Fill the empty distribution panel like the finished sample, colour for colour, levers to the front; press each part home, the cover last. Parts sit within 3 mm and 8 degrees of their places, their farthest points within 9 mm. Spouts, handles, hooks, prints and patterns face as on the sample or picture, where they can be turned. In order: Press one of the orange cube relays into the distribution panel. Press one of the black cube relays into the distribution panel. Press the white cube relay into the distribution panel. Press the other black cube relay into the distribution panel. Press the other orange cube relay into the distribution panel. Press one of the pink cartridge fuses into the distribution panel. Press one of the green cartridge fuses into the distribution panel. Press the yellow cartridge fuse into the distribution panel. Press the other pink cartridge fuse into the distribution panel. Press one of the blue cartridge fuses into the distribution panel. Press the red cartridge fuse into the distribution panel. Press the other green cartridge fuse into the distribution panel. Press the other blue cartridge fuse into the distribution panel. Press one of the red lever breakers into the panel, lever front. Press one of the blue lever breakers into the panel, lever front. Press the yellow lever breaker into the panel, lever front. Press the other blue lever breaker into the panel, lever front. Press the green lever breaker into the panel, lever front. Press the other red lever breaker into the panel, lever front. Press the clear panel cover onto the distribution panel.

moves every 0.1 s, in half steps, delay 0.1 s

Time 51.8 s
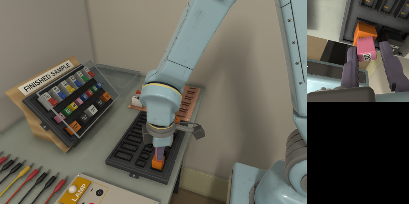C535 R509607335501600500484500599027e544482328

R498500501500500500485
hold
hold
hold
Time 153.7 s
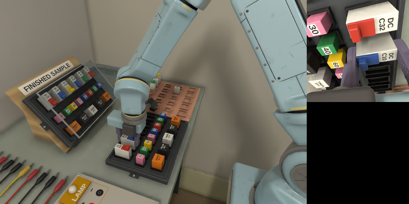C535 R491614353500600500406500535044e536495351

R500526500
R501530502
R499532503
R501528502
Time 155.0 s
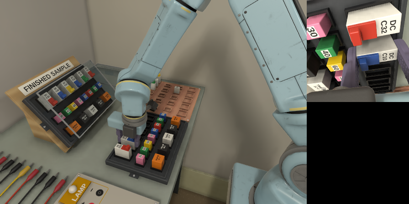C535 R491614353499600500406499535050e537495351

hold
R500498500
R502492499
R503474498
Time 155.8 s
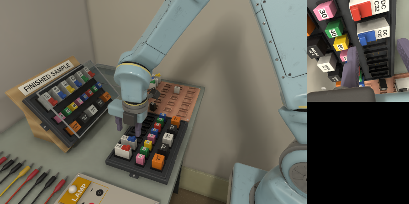C535 R491603357499600499411499545050e545490349

R505494579498564501500
R504500584499568503500
R505502589499570503500e503514529
R505502589499572503500e500518532
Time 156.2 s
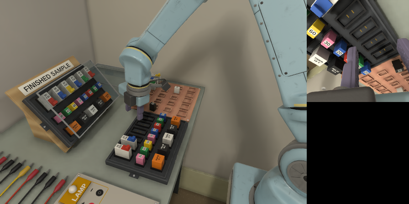C535 R492602375497600499443499582050e546491354

R505504589499572503500
R503504587499570503500
R505504586498570501500
R506504588500570500500
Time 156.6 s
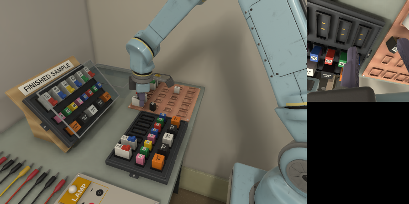C535 R494603394496600500495500600050e545496360

R505504589501570502500
R505504589501572502500
R506502590501572502500
R505502589501570502503
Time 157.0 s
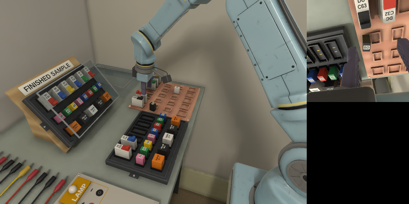C535 R495604414496600503547499588050e541502365

R503504587501570502500
R506504590501572502500
R506504590503572501500
R505502589503572501500
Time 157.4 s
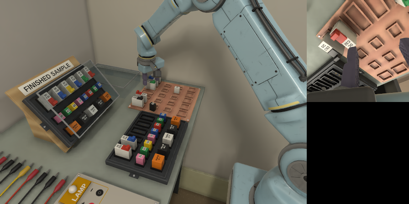C535 R496605433498600506586499551053e536511372

R502504585501570502500
R506504588503570501500
R506504588503572501503
R504506577501564502500
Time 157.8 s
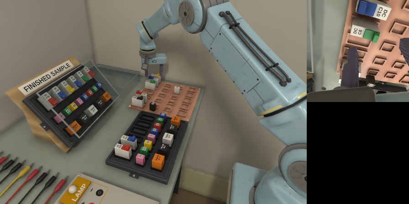C535 R497605452501600507600499500053e531525380

R506508569501556502500
R505508554503542501500
R502510535503528501500
R501510519501514502500
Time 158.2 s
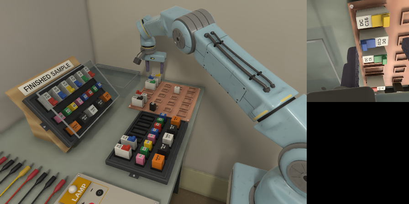C535 R498607464504600508595499467056e530540387

R501506509501506502500
hold
hold
R503514508
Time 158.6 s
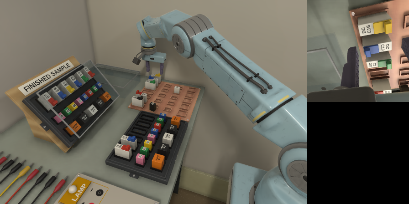C535 R498608465503600508594500465056e530541388

R507528514499498498500
R510538518
R508536512500500500496
R507532507
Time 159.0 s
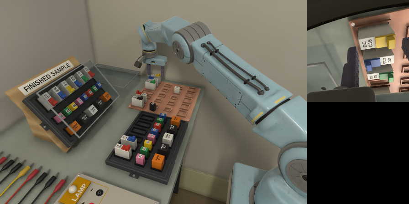C535 R500615468504600508594499465052e531548391

R505524504
R504512502
hold
hold
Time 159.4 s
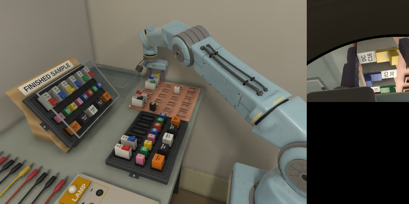C535 R501618468504600508594499465052e531549392

R500500500500500500485
hold
hold
hold
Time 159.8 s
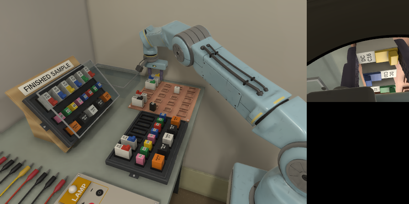C535 R501618468504600508594499465045e531549392

hold
hold
R500498500500500500490
R500486500
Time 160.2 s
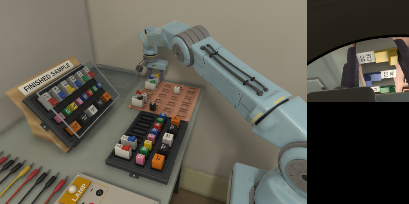C535 R501618468504600508594499465044e531549392

R500468500
R500448500
R501434497
R499430484
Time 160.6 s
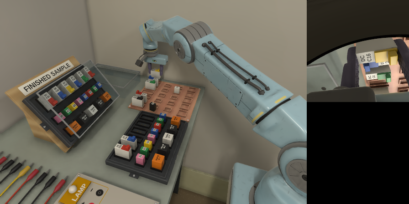C535 R501608468504600508594499465044e532545391

R494436466
R489458445
R487478427
R486496415
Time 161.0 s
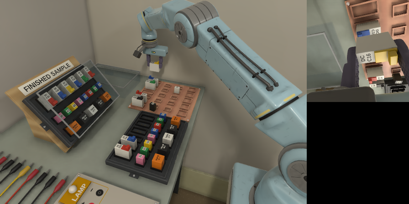C535 R499599457503600508594500465044e530528381

R485504404
R484508398
R484510395
R484512398
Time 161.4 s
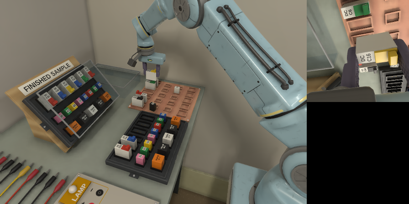C535 R495600435503600508594500465044e527513366

R483510396
R481510394
R483510396
R483510396
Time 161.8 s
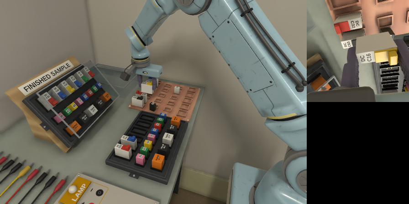C535 R491602413503600508594500465044e525504352

R483510396
R483510396
R483512396
R483510396
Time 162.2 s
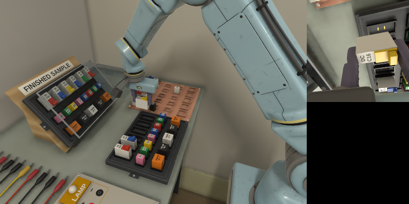C535 R488604390504600508594500465044e523498338

R483512400
R485514411
R486516422
R489518445
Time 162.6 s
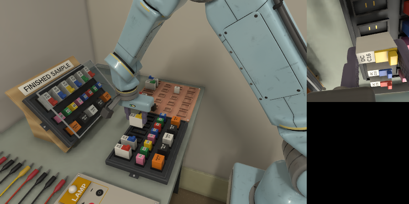C535 R485607371504600508594499465044e521496327

R495520467
R498516487
hold
hold
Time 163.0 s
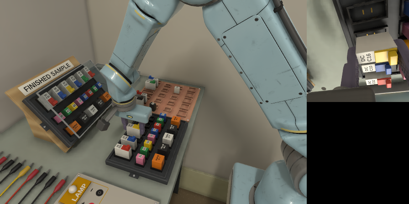C535 R484610366504600508594499465044e520497326

hold
R500504500
R498510501
R498512501
R500512500
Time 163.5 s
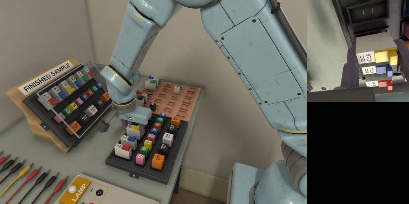C535 R484612366504600508594499465044e519498326

R500514500
R500518500
R500522500500498500500
R500526500
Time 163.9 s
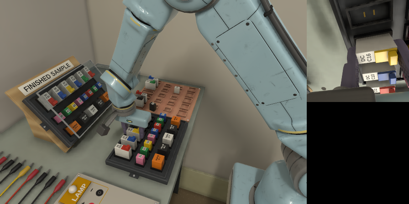C535 R484615366504600508594499465044e517499327

R500530500
R500534500
R498530501
R498524501
R498510501
R498500501
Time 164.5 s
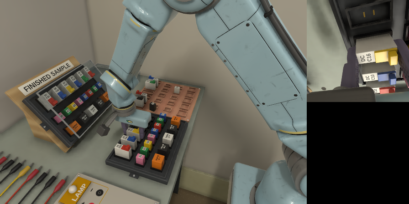C535 R484615366504600508594499465044e517499327

R498496501
hold
hold
R498496501499498503510
R498496501499498503505
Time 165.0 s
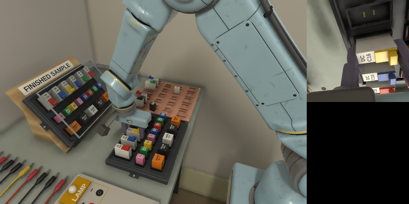C535 R484615366504600508594499465044e517499327

hold
R500500500500500500500
R500498500
R498490501
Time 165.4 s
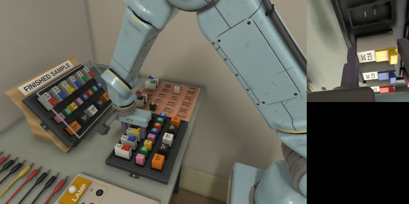C535 R483614366503600508594500466049e518499327

R498472501
R498448501
R502444518
R508462548498500501500
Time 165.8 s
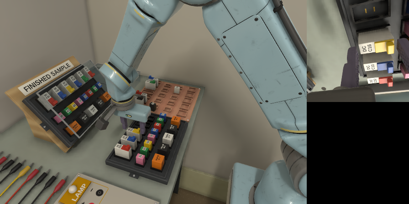C535 R483606367503600508594500466049e522494325

R511482580
R514494599497500499500
R514502606497500499503
R514506609497500502500
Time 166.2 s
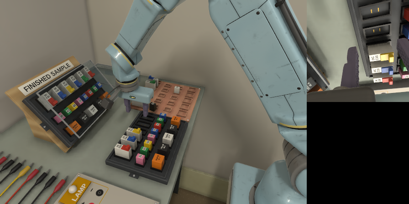C535 R485602385503600506594499466049e523497337

R514506609
R515504611498500501500
R515504611498500501500
R515506611497500502500
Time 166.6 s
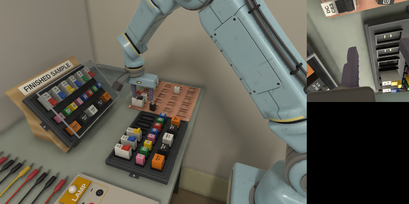C535 R488604409502600504594499466052e524505353

R515506608
R516506610498500501500
R515504608498502501503
R514506609498502501500
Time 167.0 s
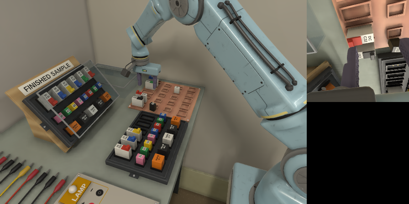C535 R492605432501600502594499465052e525518369

R511508599498500501500
R511508584498500501500
R508510565498500501500
R505512543
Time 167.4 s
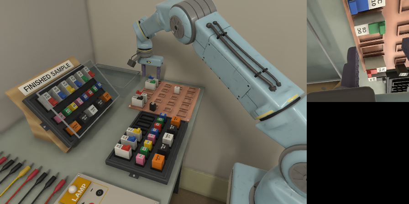C535 R495606453501600500594499465055e528534383

R503510522
R501504509
hold
hold
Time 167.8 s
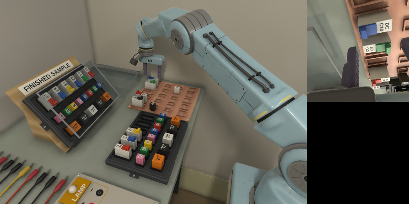C535 R495608457501600499594499465055e529537385

hold
R504514509
R508528516500502500500
R510538515
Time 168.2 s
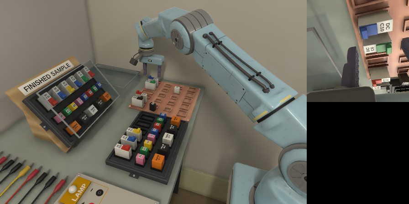C535 R496610458501600500594499465055e529540387

R507534510501500502496
R506530505
R507526503
hold
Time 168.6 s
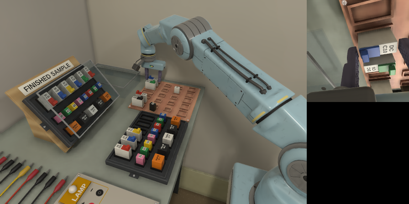C535 R497617460500600500593500464051e530543389

hold
R500500500
R500500500499500498485
hold
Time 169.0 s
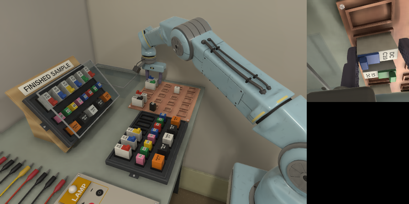C535 R498618460500600500593500464051e530544389

hold
hold
hold
hold
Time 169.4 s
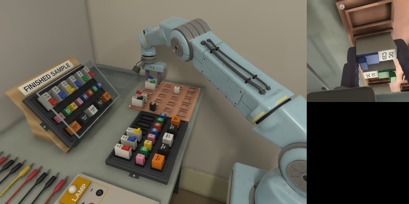C535 R498618460501600499593499464045e530544389

hold
hold
R500486500
R500468500
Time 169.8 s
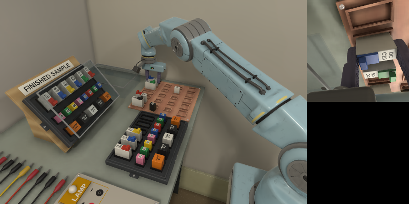C535 R498617460501600499593499464044e530544389

R502446499
R500432493500494500500
R499434474500472500500
R500450454500452500500
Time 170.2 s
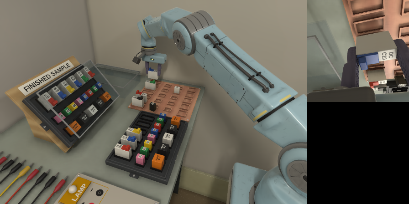C535 R498604458500600500596499473044e531535386

R502472438500440500500
R500490432500432500500
R499500431500428500500
R501500430500428500500
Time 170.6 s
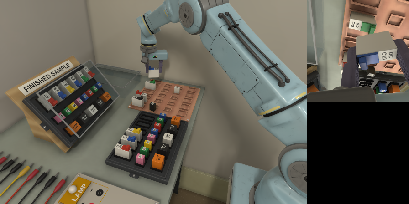C535 R498601444500600500598500522044e533519377

R501500430500428500500
R499502431500430500500
R499504428499428498500
R501502430499428498500
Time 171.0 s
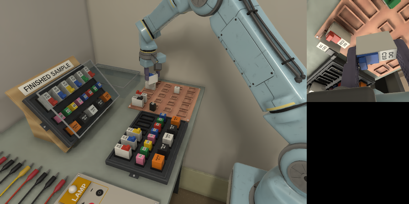C535 R498601428500600500572500570044e537508370

R502502431500428500500
R502502431500428500500
R501500430500428500500
R499502431500430500500
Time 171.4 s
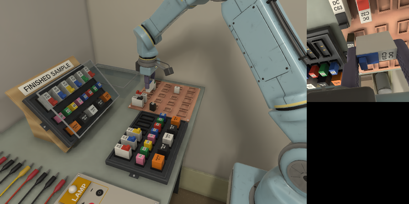C535 R498602413500600500524500597044e542501365

R500502432500430500500
R501502430499428498500
R501502430499428498500
R501502430500428500500
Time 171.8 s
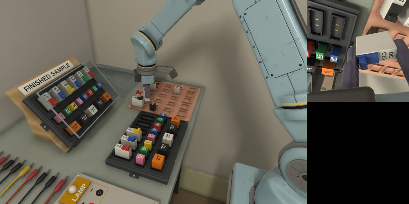C535 R498602397501600500471501596044e545496360

R501502430500428500500
R501502430500428500500
R500504432500430500500
R499508435499432498500
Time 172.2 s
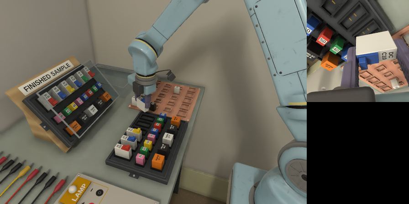C535 R498603382501600500426500567044e548492356

R500520442499442498500
R499530452500454500500
R500532471500472500500
R499528488500488500500
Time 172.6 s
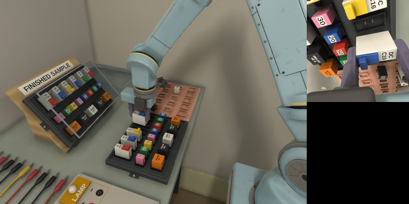C535 R498608372501600500407501537044e546493356

R500518500
R500506500
R500498500500500500500
R500498500
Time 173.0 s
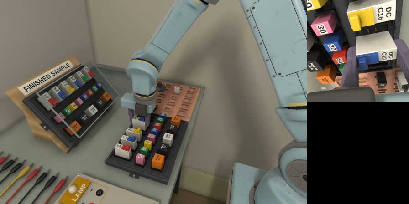C535 R498610372501600500406501535044e545494357

R500500500
R498504497498498501500
R496508493
R497510495
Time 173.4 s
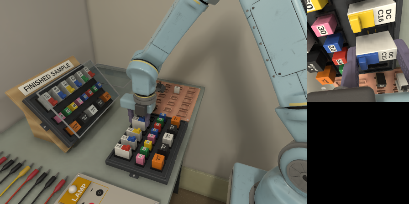C535 R497611371501600499406501535044e544494357

R499512498
R500516500
R500518500
R500522500
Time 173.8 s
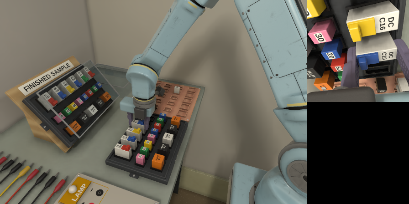C535 R497614371501600499406501535044e542496358

R500524500
R500530500
R500530500
R500528500
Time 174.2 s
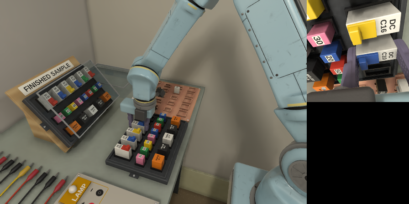C535 R497615371499600500406499535044e542496358

R500522500
R500508500
R502496499
R502494499
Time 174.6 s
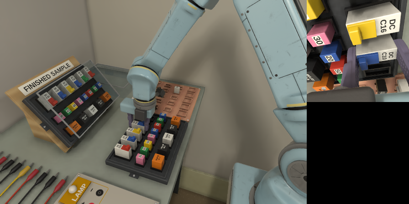C535 R497615371499600500406499535044e543496358

hold
hold
R502494499499500498510
R502494499499500498505
hold
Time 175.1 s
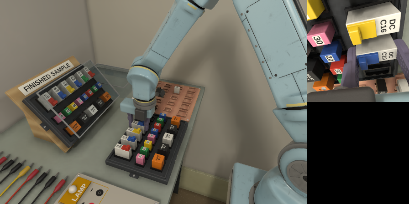C535 R497614371500600500406500535048e543496358

hold
R500498500
R503490501
R503472501
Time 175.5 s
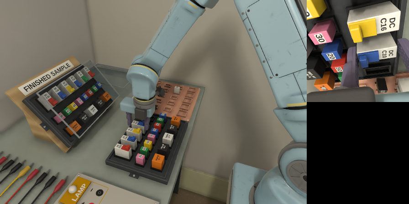C535 R497613371500600499406501535050e544495358

R502450499
R503446515500510500500
R504462545500528500500
R507482575500544500500
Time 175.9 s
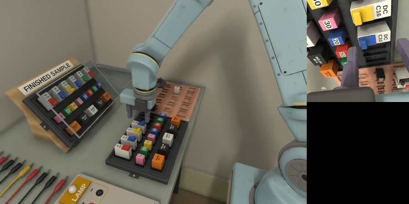C535 R498604373500600500408500540050e549491355

R508496591500554500500
R508502601500562500500
R509506603500564500500
R510506604500564500496
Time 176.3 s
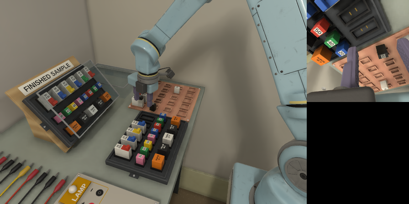C535 R500603393500600499433501574050e549496362

R510506604500564500500e496536544
R509506603500564500492
R509506605500564500500
R509506603502564499493
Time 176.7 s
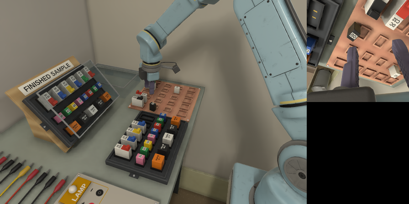C535 R502604416500600499475501597040e547504372

R508508601502562499500
R506508590501556502495
R507510578501548502500
R507510556500536500500
